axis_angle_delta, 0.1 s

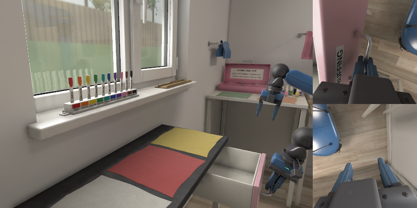R 404 -140 862, 17 0 -99, 99 0 17, 61. L 342 216 685, 35 0 -94, -94 0 -35, 10. Base. Camera 353 1043 1163, 48 -84 -23, -87 -50 0

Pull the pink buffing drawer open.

right position: -0.1 0.0 0.0; rotation: 0.18 -0.98 -0.07 0.1
left position: -1.0 -0.1 -0.1; rotation: -0.01 0.93 -0.36 0.8; gripper: 0.0
base: 0.0 0.0 0.0
